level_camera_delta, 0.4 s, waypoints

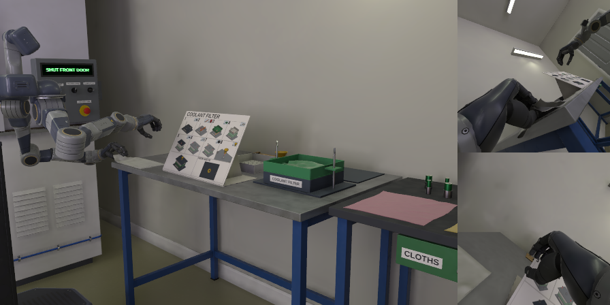R -348 232 1883, 38 71 60, 37 -71 60, 25, tips 15 26 124, 21 67 125, 4 67 125, -13 67 122, -27 69 109. L -556 384 2159, 86 36 -35, -33 93 15, 0, tips 16 -38 123, 22 -51 126, 3 -48 126, -13 -47 122, -27 -49 110. Base. Camera 1270, 0 17 99, 100 1 0

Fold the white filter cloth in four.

R499499500500500500501t500500500i500500500m500500500r500500500 L513480487515502518500t501483494i497516493m501507496r500500500l500500500 B500500500
